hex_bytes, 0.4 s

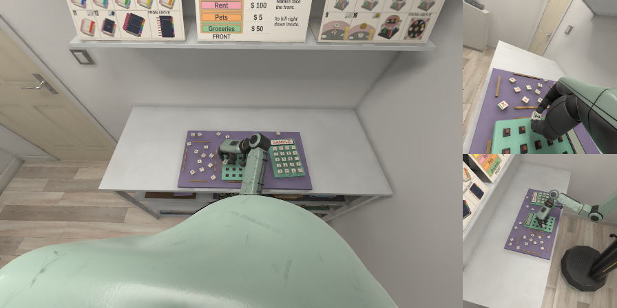R -28 820 471, -15 99 -6, -82 -9 57, 7, tips 20 38 148, 21 74 150, 8 54 75, -14 52 68. Base. Camera 1754, 0 85 53, 100 0 0

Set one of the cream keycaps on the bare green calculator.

88375683B87F86246BFFF800800800800800800800800800800800800800800800
